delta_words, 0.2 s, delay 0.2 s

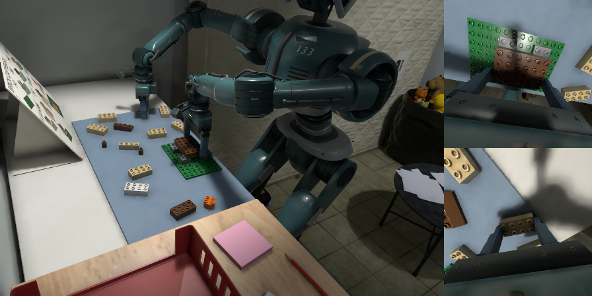R -232 630 1168, 0 100 0, -7 0 100, 62. L -24 605 930, -1 100 -1, -51 0 86, 104. Base. Camera 659, 6 55 83, 99 -11 0

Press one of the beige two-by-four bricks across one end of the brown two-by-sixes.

R right 25 up 37 near 31 cw 13 close 10 L left 13 up 44 near 20 cw 13
